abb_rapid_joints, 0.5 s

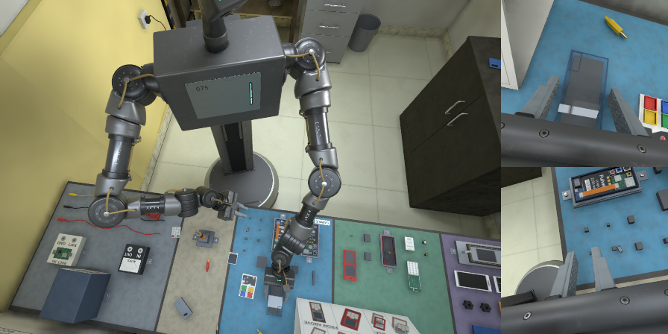R joints 63 28 -111 115 -19 -34 -107, 391 -9 85, 20 61 -77, 95 -31 0, 20. L joints 63 5 -111 47 -11 -22 -74, 728 59 23, 68 -23 -69, -31 -95 1, 67. Torso joints 857. Base. Camera 644 2 1113, -40 5 -91, 17 98 -3
T_ROB_R: MoveAbsJ [63.0,28.3,-111.0,114.8,-19.0,-33.9,-106.9], vmax, fine, tool0;
T_ROB_R: g_MoveTo 20.4;
T_ROB_L: MoveAbsJ [62.8,5.4,-111.3,46.6,-10.6,-22.2,-73.9], vmax, fine, tool0;
T_ROB_L: g_MoveTo 67.0;
Set_torso [857.2];
Set_base [0.0,0.0,0.0];

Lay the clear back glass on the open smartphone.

T_ROB_L: MoveAbsJ [62.8,5.3,-111.3,46.3,-10.5,-22.0,-73.9], vmax, fine, tool0;
T_ROB_L: g_MoveTo 59.5;
